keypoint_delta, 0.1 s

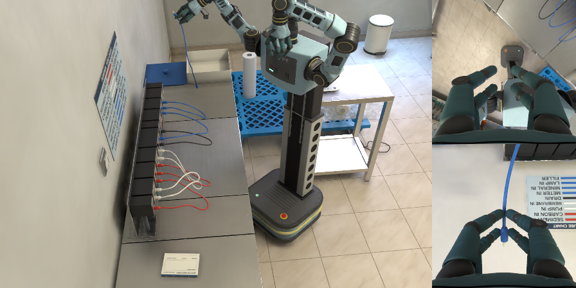R -237 877 1965, -83 56 -3, 4 0 -100, 1, tips 19 -7 132, 19 10 132, -19 14 131, -19 -13 131. L 208 825 1463, 0 100 0, -65 0 76, 22, tips 19 19 131, 19 -19 131, -19 -19 131, -19 19 132. Base. Camera 2325, -4 67 75, 100 6 0

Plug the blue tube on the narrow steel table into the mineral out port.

R500500498500500497499500506t500509496i500487494m500492497r500508497 L500500498496501504502501497t500500501i500499500 B492491499
